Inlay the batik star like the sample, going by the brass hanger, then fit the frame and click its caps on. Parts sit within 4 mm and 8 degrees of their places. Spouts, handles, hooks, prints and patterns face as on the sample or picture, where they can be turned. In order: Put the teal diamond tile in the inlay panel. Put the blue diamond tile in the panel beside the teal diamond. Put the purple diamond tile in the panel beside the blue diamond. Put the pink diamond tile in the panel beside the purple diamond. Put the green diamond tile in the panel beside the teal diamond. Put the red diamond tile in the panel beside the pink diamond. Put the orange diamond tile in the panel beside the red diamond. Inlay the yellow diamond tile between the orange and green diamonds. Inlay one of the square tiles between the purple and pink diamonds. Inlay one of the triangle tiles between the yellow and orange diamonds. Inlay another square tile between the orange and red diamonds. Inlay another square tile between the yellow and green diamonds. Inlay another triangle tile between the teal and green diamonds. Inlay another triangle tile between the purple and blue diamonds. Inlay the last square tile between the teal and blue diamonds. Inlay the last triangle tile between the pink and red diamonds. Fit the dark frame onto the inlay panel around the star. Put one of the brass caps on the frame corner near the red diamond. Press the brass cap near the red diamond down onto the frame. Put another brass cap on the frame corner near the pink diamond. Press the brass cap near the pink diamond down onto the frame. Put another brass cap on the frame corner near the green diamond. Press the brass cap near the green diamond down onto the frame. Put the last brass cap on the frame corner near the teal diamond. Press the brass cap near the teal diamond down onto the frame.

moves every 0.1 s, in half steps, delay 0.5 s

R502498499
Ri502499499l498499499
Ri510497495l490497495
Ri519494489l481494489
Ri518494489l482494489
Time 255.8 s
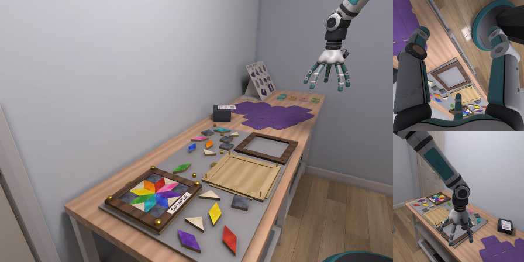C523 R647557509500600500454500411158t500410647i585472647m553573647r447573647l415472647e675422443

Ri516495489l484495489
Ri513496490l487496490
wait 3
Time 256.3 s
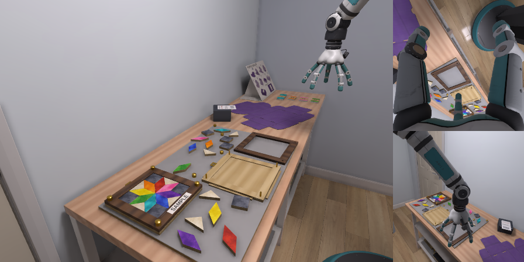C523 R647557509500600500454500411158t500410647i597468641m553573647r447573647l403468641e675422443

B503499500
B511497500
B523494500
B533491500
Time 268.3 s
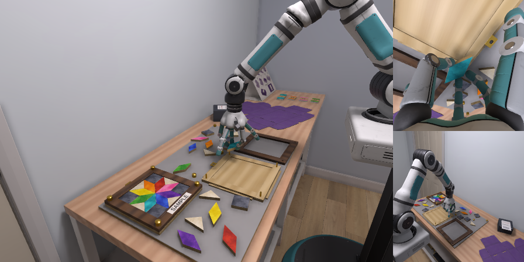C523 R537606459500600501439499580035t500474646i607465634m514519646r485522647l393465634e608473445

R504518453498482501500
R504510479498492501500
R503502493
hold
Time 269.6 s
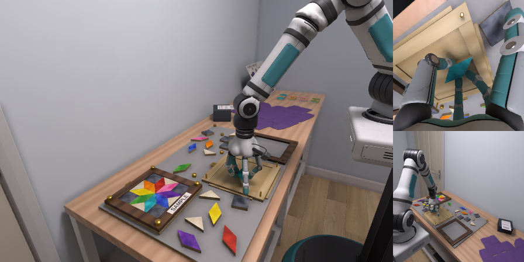C523 R539615421500600500408500540035t500474646i607465634m514519646r485522647l393465634e605475427

hold
R501500502
hold
hold
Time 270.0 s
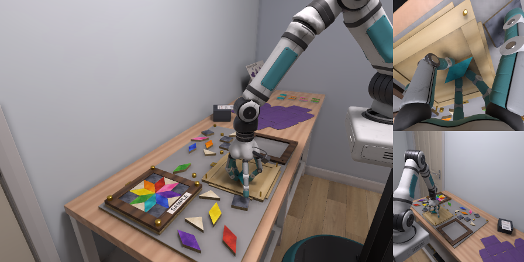C523 R540618422500600500408500539035t500474646i607465634m514519646r485522647l393465634e604476428

R503498501
R503500501t500501500r500499500
Rt500499500r500501500
R503498501m501501500r499501500
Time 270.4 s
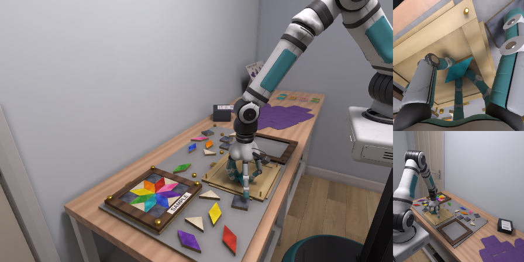C523 R540619422500600500408500539035t500474646i607465634m514519646r485522647l393465634e603477428

R503496501t500498500r499501500
R503494501m501502500r499501500
R503484501t500496500i501500499m503504500r498503500l499500499
R503472501t500493500i503499498m505507501r496505500l497499498
R501470502t500490500i504499497m507509501r494508500l496499497
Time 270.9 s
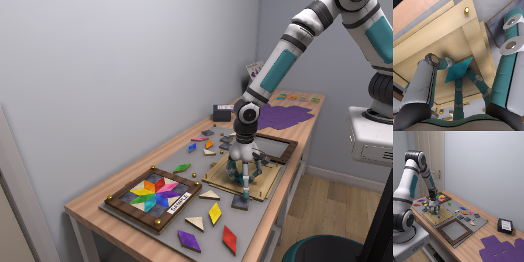C523 R540620422500600500408500539035t500474647i607465634m514519646r484523647l393465634e603477428

R497474507t500489500i504499497m508510501r493509500l496499497
R485472525500496500500t500490500i503499498m507509500r494508500l497499497
R471466548500494500500
R451468574500490500500
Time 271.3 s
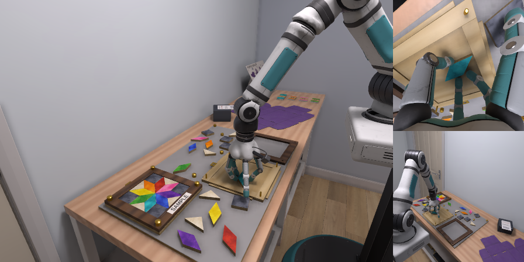C523 R540617422500600500408500539041t500471647i607465634m516522646r483524647l393465634e604476428

R437476597500486500500m501502500l499500499
R428488609500486500500
R426496613501486502500
R425498616501484502500i500500499
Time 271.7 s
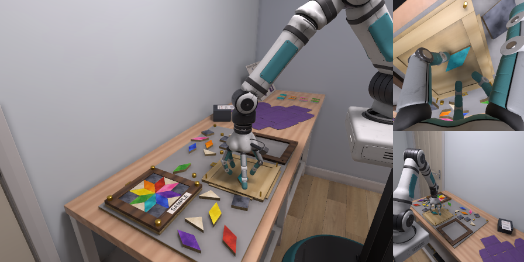C523 R537611426500600500407500537066t500458647i612463630m524532646r476533647l389464630e606474429

R425498616501484502500
R424502614501484502500i501500499
R426506613501484502500
R433512602501486502500
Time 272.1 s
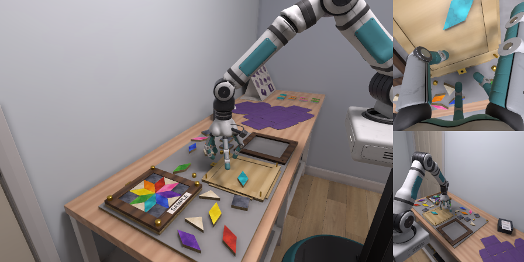C523 R522607448500600499404501528070t500457647i612463630m525535646r475535647l388464629e602478438

R443514586501490502500
R462510561503492501500
R478506537
R490502515501498502500
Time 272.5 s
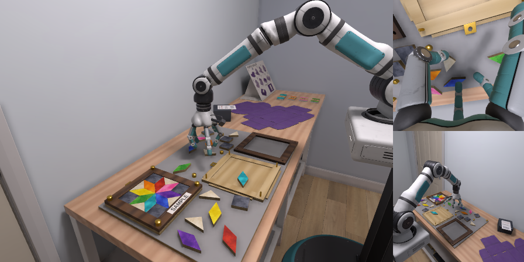C523 R505608473500600499401500516070t500457647i613463629m525535646r475535647l388464629e592491450

hold
hold
hold
R502516499t500504500m498498500r502497500
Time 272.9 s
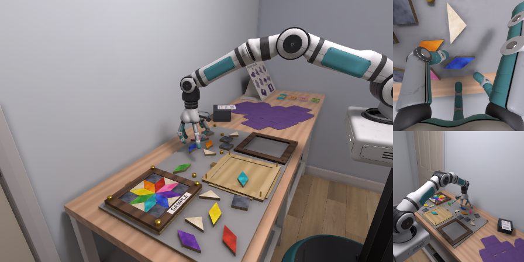C523 R494611490501600500400501508070t500457647i613463629m525535646r475535647l388464629e584509459

R503532498t500507500m496495500r504494500
R503540498t500510500m494492500r506491500
R503536501t500511500m494491500r507490500
R503524501501502502500t500511500m493491500r507490500
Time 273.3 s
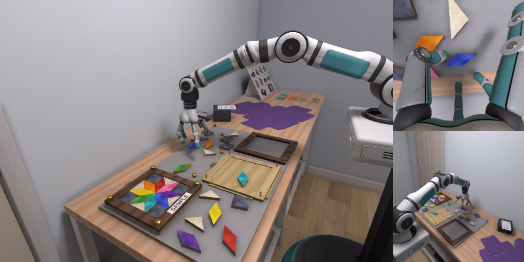C523 R493611491500600500400500508070t500457647i613463629m525535646r475535647l388464629e583512460

R504514500t500511500m493490500r506491500
Rt500502499i498501502m499498499r501498499l500500501
Rt500501500i499500500m500499500r501499500
R501498502r502498500
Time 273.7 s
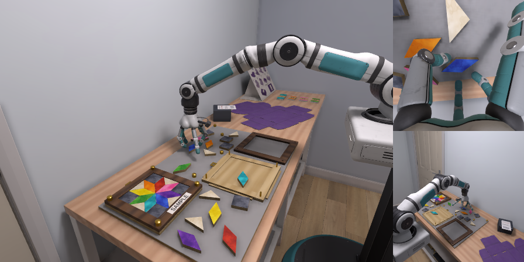C523 R493619490500600500400500508056t500464647i613463629m521530646r479529647l388464629e582515460

Rt500503500i499500501m498498500r502498500l502501502
hold
Rl502501502
R503494501t500502499i496501504m499498499l502500502
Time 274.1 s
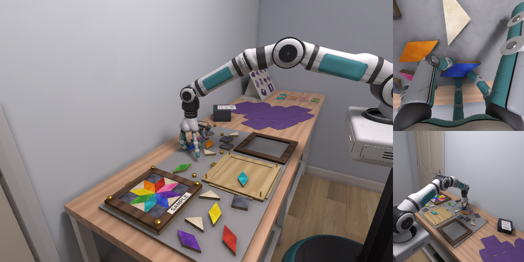C523 R493621490500600500400500509037t500473647i612464629m516522646r485521646l387463629e582517460

R503482501m499497499r500499499
R504468500i497501502
R511452491498508501500i500501500
R522444479498520501500i501500499
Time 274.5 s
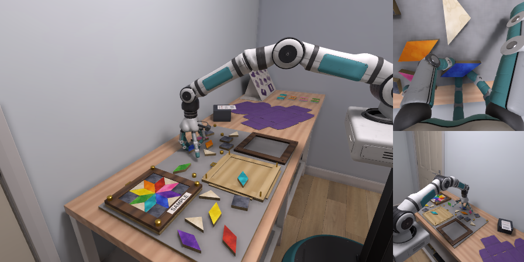C523 R493622491500600500400500509035t500475647i612464630m516522647r486520647l389464631e581517460

R541448456500542500500
R559460436500562500500
R572478419499576498500
R580492412499584498500
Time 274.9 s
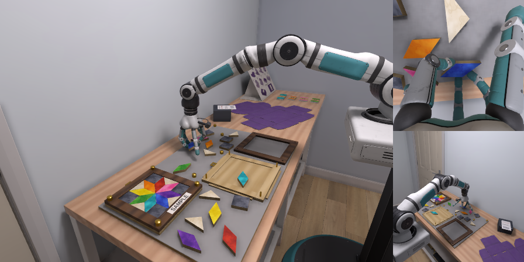C523 R493617490500600500400500509034t500475646i608465634m516522647r486519646l391464632e582515460

R583498410499588498500
R585498409500588500500
R583498410500588500500
R581498411497586499500
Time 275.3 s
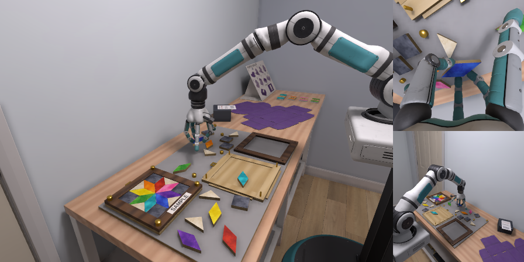C523 R503607479499600500411499545034t500475646i607465635m516522647r486519646l391464633e589498455

R579500414497584499500
R578504417499584498500
R576510416499582498500
R573516420499578498500
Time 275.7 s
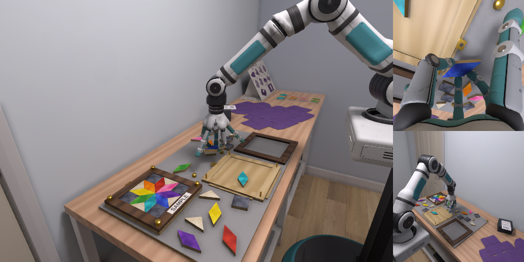C523 R521607459499600501457499591034t500475646i607465635m516522647r486519646l391464633e599482445

R568522428500572500500
R549520446498554501500
R531516467497534499500
R515508486499516498500
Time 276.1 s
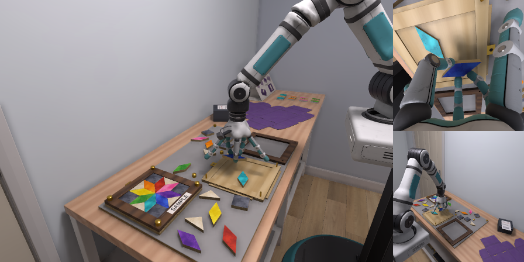C523 R538608439500600501521499598034t500475646i607465635m516522647r486519646l391464633e608473436

hold
R503498501
hold
hold
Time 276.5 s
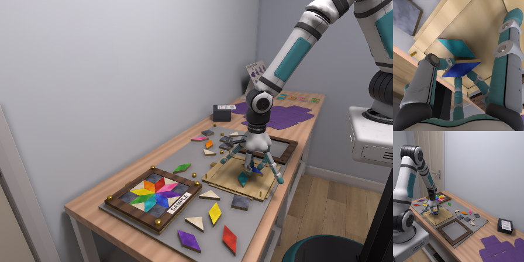C523 R550613425500600501563500578034t500475646i607465635m516522647r486519646l391464633e613469430

R501506502498506501500
R500514500498514501500
R498516501501512502500
R499514503
R499510503
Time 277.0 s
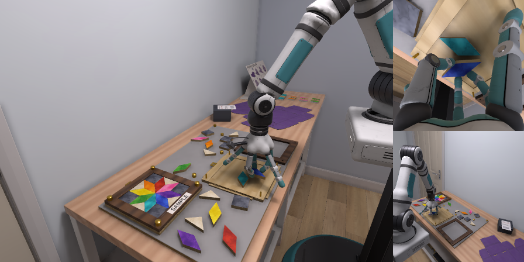C523 R552614424501600500566499575034t500475646i607465635m516522647r486519646l391464633e612469429

R498506504
R499506503
R501506502
hold
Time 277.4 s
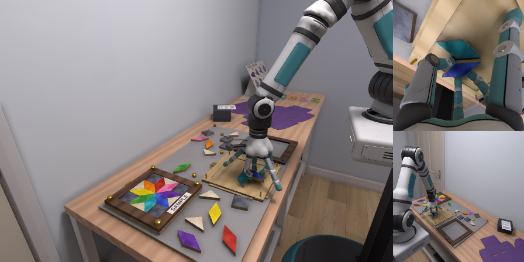C523 R551617424500600500571500570034t500475646i607465635m516522647r486519646l391464633e610471429

hold
hold
R503500501t500501500i502499499m500498500
Rt500501500i501500500m500499500
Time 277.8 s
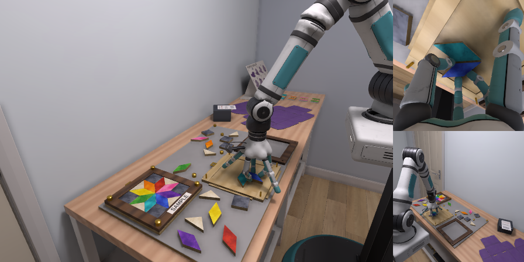C523 R550619425500600500571500570034t500475646i607465635m516522647r486519646l391464633e608472429

Rt500499500m500501500
Rm500501500r499501500
Rt500498500i499500501m501501500r499502500
R503494501m501501500r498502500
R503482501t500495500m503504500r497505500
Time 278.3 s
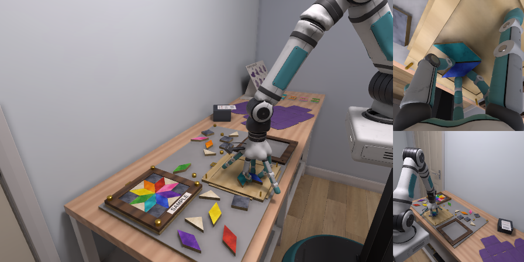C523 R550620425500600500571500571034t500475647i607465634m516522647r486519646l391464633e608473429

R503472501t500492500i503499497m505506500r495508501l498500498
R502472499t500489500i505499496m506509500r493510501l497499497
R497476495t500488500i505498495m507510500r492511501
R486470481500498500500t500491500r494509501
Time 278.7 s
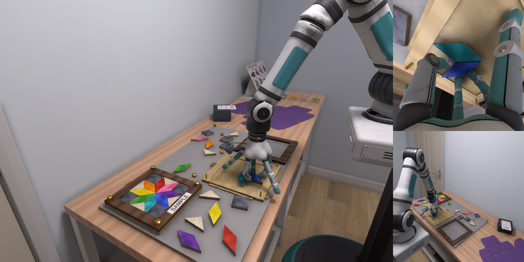C523 R550619425500600500571500571037t500473647i606466635m516523647r485520646l391464633e608473429

R471466464500496500500i502499498r496506500l496499496
R453470442500494500500
R438476425500492500500i501500499
R426486414500490500500l497499498
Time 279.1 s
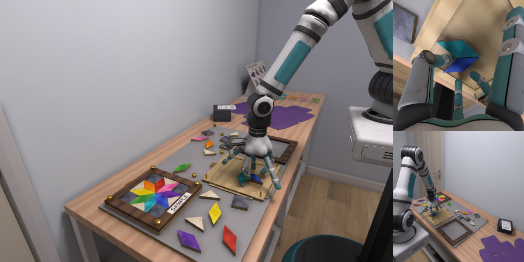C523 R550614424500600500571500571055t500464647i609465632m521529647r480528646l391465633e611470429

R423494409498490501500
R423498409498492501500l496499497
R423498409498490501500l498499498
R423498409498490501500
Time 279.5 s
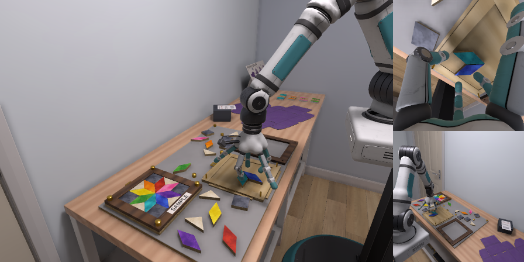C523 R542608414500600501568500573070t500457647i612463630m525535647r475535647l391464632e611470425

R423498409498490501500
R422502407498490501500l499500499
R423506409498492501500
R431510418499492503500
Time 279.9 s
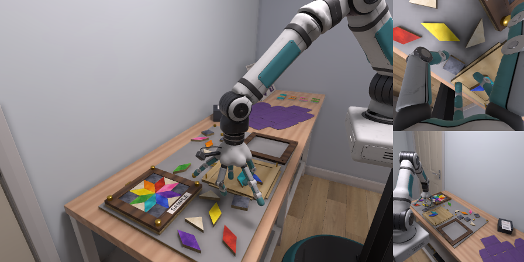C523 R524607394500600501563499578071t500457647i612464629m525535647r475535647l387463629e602479417

R444512431499492503500
R462510453
R476506472498498501500
R491502489
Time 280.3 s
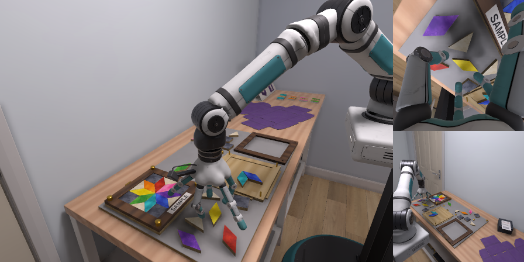C523 R506608373501600500557499582071t500457647i612464629m525535647r475535647l389464631e592495407

R499500498
R503496501
hold
hold
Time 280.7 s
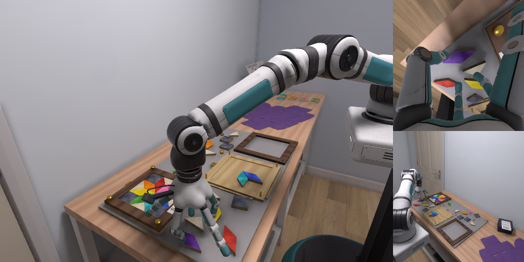C523 R495611360501600501553499585071t500457647i612464629m525535647r475535647l389464631e585515399

hold
hold
R502496503
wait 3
R503516501t500504500m498496500r502497500
R503534501t500507500m496494500r504494500
